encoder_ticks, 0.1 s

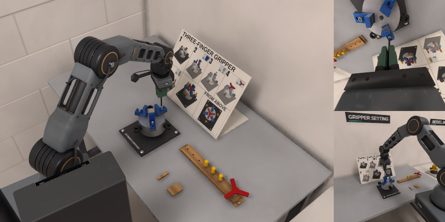R joints 64 38 89 1 54 -147, 283 -462 196, 1 0 -100, 99 -14 1, 4. Torso joints 564. Base. Camera -637 24 1162, 61 -34 -72, -49 -87 -1
2781,2476,3057,2054,2657,381,4,564,0,0,2048

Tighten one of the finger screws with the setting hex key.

2779,2484,3058,2053,2646,372,0,564,0,0,2048
